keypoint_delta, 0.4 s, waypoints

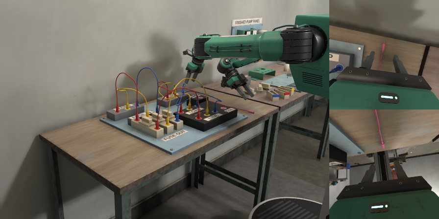R 441 481 1537, 55 64 -53, 69 0 72, 56. L 161 478 1821, -26 93 25, 69 0 73, 56. Base. Camera 558, 1 34 94, 100 -2 0

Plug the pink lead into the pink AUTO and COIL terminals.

R504516500500500500500500500 L500500501500500502500500502 B500500500
